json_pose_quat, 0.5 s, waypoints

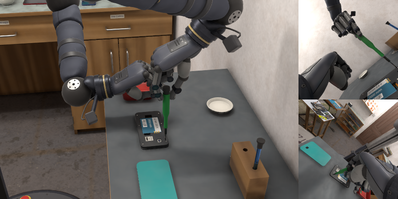R 498 -148 1021, -6 6 -100, -96 -29 4, 1, tips 15 38 124, 15 62 125, 7 45 62, -10 43 56, -21 40 52. L 490 -36 961, 83 26 -49, -51 2 -86, 0, tips 21 -44 81, 17 -48 124, 6 -44 74, -10 -40 66, -23 -38 60. Base. Camera 509 -868 1489, -6 83 -56, 100 7 -1
{"right": {"position": [0.498, -0.148, 1.021], "rotation": [0.008, -0.801, 0.598, 0.041], "gripper": 0.001, "thumb": [0.015, 0.038, 0.124], "index": [0.015, 0.062, 0.125], "middle": [0.007, 0.045, 0.062], "ring": [-0.010, 0.043, 0.056], "little": [-0.021, 0.040, 0.052]}, "left": {"position": [0.490, -0.036, 0.961], "rotation": [0.430, -0.649, 0.570, -0.264], "gripper": 0.000, "thumb": [0.021, -0.044, 0.081], "index": [0.017, -0.048, 0.124], "middle": [0.006, -0.044, 0.074], "ring": [-0.010, -0.040, 0.066], "little": [-0.023, -0.038, 0.060]}, "base": [0.000, 0.000, 0.000]}

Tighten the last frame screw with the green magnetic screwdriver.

{"right": {"position": [0.496, -0.147, 1.024], "gripper": 0.000, "thumb": [0.017, 0.056, 0.117], "index": [0.018, 0.043, 0.118], "middle": [0.007, 0.044, 0.063], "ring": [-0.010, 0.042, 0.057], "little": [-0.020, 0.040, 0.053]}, "left": {"index": [0.017, -0.048, 0.125], "middle": [0.006, -0.044, 0.075]}}
